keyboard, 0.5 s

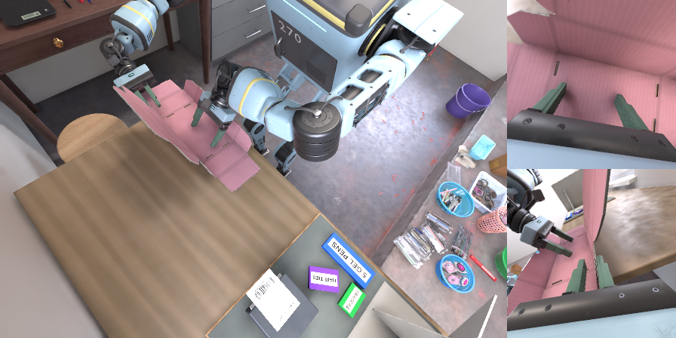R -230 645 526, 63 25 -73, -77 17 -61, 20. L -63 670 454, -37 86 -35, -69 0 72, 89. Base. Camera 1448, 13 89 44, 99 -15 0

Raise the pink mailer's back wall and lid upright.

R> a40 f7 w22 i4 q7
